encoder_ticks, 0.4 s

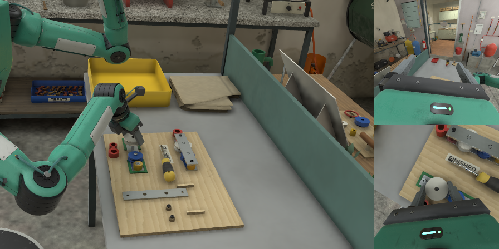R joints 63 13 -75 103 -128 75 26, 545 126 899, 28 43 -86, 85 -53 1, 56. L joints 68 33 -13 127 -112 77 11, 522 144 1378, 68 -73 -7, -73 -65 -22, 110. Torso joints 614. Camera 788 -1147 1665, -5 88 -48, 99 12 11
2768,2198,1198,3223,594,2907,2341,56,2822,2423,1905,3495,778,2924,2168,110,614

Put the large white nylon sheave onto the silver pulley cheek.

2763,2198,1195,3222,583,2898,2340,46,2822,2423,1905,3495,778,2924,2168,110,614
